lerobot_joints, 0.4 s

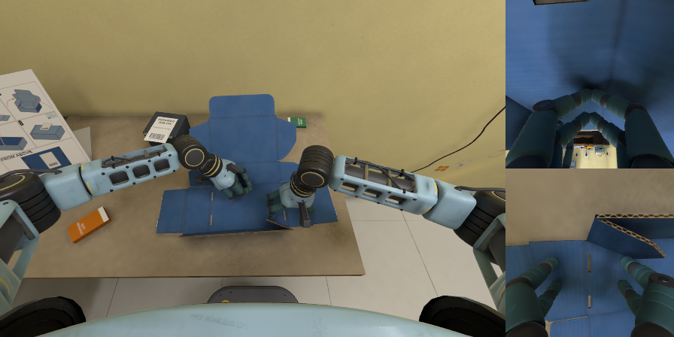R joints 49 44 -76 117 61 -82 -24, 364 -98 28, 0 14 -99, -7 99 14, 77, tips 19 -47 131, 19 46 131, -19 47 131, -19 -47 131. L joints 57 40 -83 98 83 -51 -130, 438 26 25, 1 -56 -83, 100 0 1, 0, tips 18 7 128, 19 -4 127, -19 -6 130, -19 5 129. Torso joints 672. Base. Head 0 56. Camera 121 0 601, 56 0 -83, 0 -100 0
{"right_j1.pos": 49.3, "right_j2.pos": 43.8, "right_j3.pos": -76.0, "right_j4.pos": 117.3, "right_j5.pos": 60.6, "right_j6.pos": -82.0, "right_j7.pos": -24.0, "right_grip.pos": 69, "right_thumb_x.pos": 18.5, "right_thumb_y.pos": -46.9, "right_thumb_z.pos": 131.2, "right_index_x.pos": 18.6, "right_index_y.pos": 45.9, "right_index_z.pos": 131.0, "right_middle_x.pos": -18.6, "right_middle_y.pos": 47.1, "right_middle_z.pos": 131.1, "right_ring_x.pos": -18.6, "right_ring_y.pos": -46.9, "right_ring_z.pos": 131.1, "left_j1.pos": 56.7, "left_j2.pos": 40.0, "left_j3.pos": -83.3, "left_j4.pos": 98.2, "left_j5.pos": 83.2, "left_j6.pos": -50.7, "left_j7.pos": -129.8, "left_grip.pos": 0, "left_thumb_x.pos": 17.6, "left_thumb_y.pos": 6.7, "left_thumb_z.pos": 127.9, "left_index_x.pos": 18.6, "left_index_y.pos": -3.9, "left_index_z.pos": 127.0, "left_middle_x.pos": -18.6, "left_middle_y.pos": -5.7, "left_middle_z.pos": 129.6, "left_ring_x.pos": -18.6, "left_ring_y.pos": 5.3, "left_ring_z.pos": 129.4, "t1.pos": 672.4, "forward.pos": 0.0, "left.pos": 0.0, "turn_left.pos": 0.0, "pan.pos": -0.1, "tilt.pos": 55.9}

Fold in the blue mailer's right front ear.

{"right_j1.pos": 49.2, "right_j2.pos": 43.8, "right_j3.pos": -75.9, "right_j4.pos": 117.2, "right_j5.pos": 60.7, "right_j6.pos": -82.0, "right_j7.pos": -24.2, "right_grip.pos": 70, "right_thumb_x.pos": 18.6, "right_thumb_y.pos": -47.5, "right_thumb_z.pos": 130.8, "right_index_x.pos": 18.6, "right_index_y.pos": 47.5, "right_index_z.pos": 130.9, "right_middle_x.pos": -18.6, "right_middle_y.pos": 47.4, "right_middle_z.pos": 131.1, "right_ring_x.pos": -18.6, "right_ring_y.pos": -46.8, "right_ring_z.pos": 131.2, "left_j1.pos": 55.8, "left_j2.pos": 39.4, "left_j3.pos": -83.5, "left_j4.pos": 96.8, "left_j5.pos": 83.8, "left_j6.pos": -50.0, "left_j7.pos": -131.0, "left_grip.pos": 0, "left_thumb_x.pos": 18.6, "left_thumb_y.pos": 0.9, "left_thumb_z.pos": 126.0, "left_index_x.pos": 18.6, "left_index_y.pos": 5.2, "left_index_z.pos": 123.1, "left_middle_x.pos": -18.6, "left_middle_y.pos": 8.3, "left_middle_z.pos": 122.6, "left_ring_x.pos": -18.6, "left_ring_y.pos": -7.8, "left_ring_z.pos": 122.4, "t1.pos": 671.6, "forward.pos": 0.0, "left.pos": 0.0, "turn_left.pos": 0.0, "pan.pos": -0.2, "tilt.pos": 55.9}
